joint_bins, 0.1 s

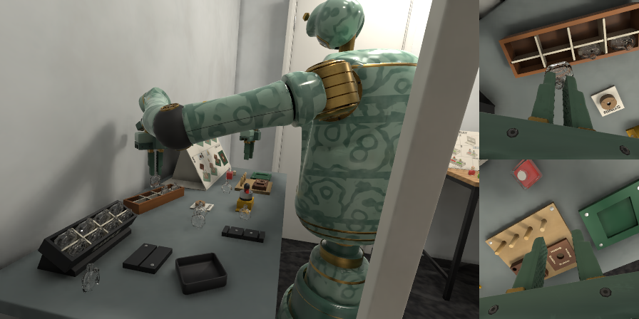R joints 73 51 -70 114 117 -119 100, 442 -238 115, -1 0 -100, -1 -100 0, 30. L joints 76 31 -64 81 113 -125 59, 559 206 115, -1 0 -100, -46 -89 1, 11. Torso joints 319. Base. Camera -21 809 343, 42 -88 -21, -89 -45 8

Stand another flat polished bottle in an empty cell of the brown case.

128 128 128 128 128 128 128 70 128 128 128 128 128 128 128 0 128 128 128 128
